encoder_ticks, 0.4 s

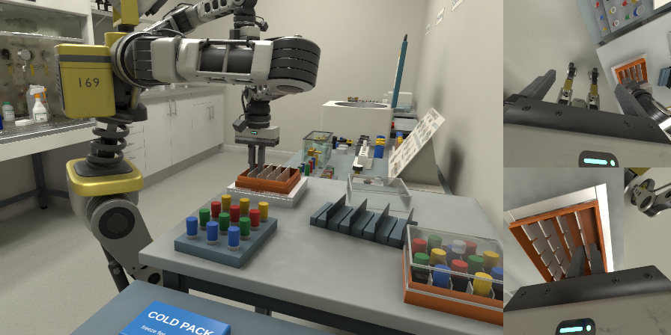R joints 91 58 -108 131 -101 77 36, 317 -202 61, 0 0 -100, -62 78 0, 12. L joints 119 18 -90 89 117 -99 73, 402 27 326, 0 0 -100, 0 -100 0, 110. Torso joints 438. Base. Camera -175 -983 337, 50 82 -28, 86 -51 3
3082,2711,823,3544,897,2927,2455,12,3399,2247,1023,3058,3384,923,2882,110,438,0,0,2048

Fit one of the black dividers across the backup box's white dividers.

3140,2830,844,3528,966,2968,2333,12,3396,2249,1021,3063,3381,928,2885,110,442,0,0,2048
